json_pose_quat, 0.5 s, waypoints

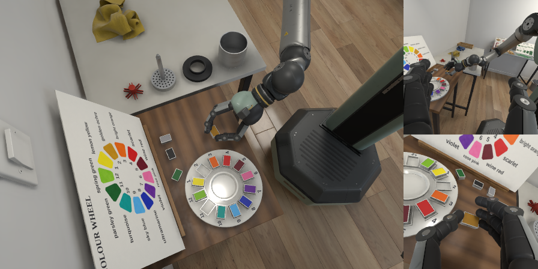R 561 -353 70, 76 -28 -58, -4 -92 39, 19, tips 0 -21 144, 23 16 146, 0 16 146, -23 20 147. L 515 87 327, -24 -97 -7, -97 23 10, 126, tips 0 76 145, 23 -74 147, 0 -74 147, -23 -74 147. Camera 788 -184 748, -27 -26 -93, -69 72 0
{"right": {"position": [0.561, -0.353, 0.070], "rotation": [0.191, 0.887, 0.066, 0.415], "gripper": 0.019, "thumb": [0.000, -0.021, 0.144], "index": [0.023, 0.016, 0.146], "middle": [0.000, 0.016, 0.146], "ring": [-0.023, 0.020, 0.147]}, "left": {"position": [0.515, 0.087, 0.327], "rotation": [0.557, 0.480, -0.552, 0.394], "gripper": 0.126, "thumb": [0.000, 0.076, 0.145], "index": [0.023, -0.074, 0.147], "middle": [0.000, -0.074, 0.147], "ring": [-0.023, -0.074, 0.147]}}

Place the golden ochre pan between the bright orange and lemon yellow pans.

{"right": {"position": [0.638, -0.310, 0.067], "rotation": [0.109, 0.862, 0.221, 0.442], "gripper": 0.017, "thumb": [0.000, -0.019, 0.144], "index": [0.023, 0.017, 0.146], "middle": [0.000, 0.017, 0.146], "ring": [-0.023, 0.017, 0.146]}, "left": {"rotation": [0.556, 0.480, -0.552, 0.394]}}
